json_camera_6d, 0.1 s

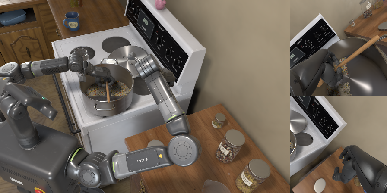R 62 -37 1059, -5 65 76, 70 -51 49, 17, tips 17 24 107, 17 70 108, 6 44 74, -10 40 66, -22 39 60. L -201 -57 1338, 16 64 75, -96 28 -4, 1, tips 18 -34 106, 19 -55 108, 6 -45 63, -10 -43 56, -22 -42 50. Camera 1112, 6 -65 -76
{"right": {"position": [0.062, -0.037, 1.059], "rotation": [-0.708, -0.559, 0.432, 0.704, -0.512, 0.492], "gripper": 0.017, "thumb": [0.017, 0.024, 0.107], "index": [0.017, 0.070, 0.108], "middle": [0.006, 0.044, 0.074], "ring": [-0.010, 0.040, 0.066], "little": [-0.022, 0.039, 0.060]}, "left": {"position": [-0.201, -0.057, 1.338], "rotation": [0.230, 0.716, -0.659, -0.961, 0.276, -0.035], "gripper": 0.001, "thumb": [0.018, -0.034, 0.106], "index": [0.019, -0.055, 0.108], "middle": [0.006, -0.045, 0.063], "ring": [-0.010, -0.043, 0.056], "little": [-0.022, -0.042, 0.050]}}

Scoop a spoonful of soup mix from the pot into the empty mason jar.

{"right": {"position": [0.062, -0.037, 1.059], "rotation": [-0.708, -0.559, 0.432, 0.704, -0.512, 0.492], "gripper": 0.017, "thumb": [0.017, 0.024, 0.107], "index": [0.017, 0.070, 0.108], "middle": [0.006, 0.044, 0.074], "ring": [-0.010, 0.040, 0.066], "little": [-0.021, 0.039, 0.060]}, "left": {"position": [-0.203, -0.070, 1.320], "rotation": [0.222, 0.802, -0.555, -0.966, 0.257, -0.016], "gripper": 0.000, "thumb": [0.019, -0.042, 0.103], "index": [0.021, -0.047, 0.102], "middle": [0.006, -0.045, 0.063], "ring": [-0.011, -0.042, 0.056], "little": [-0.022, -0.042, 0.050]}}
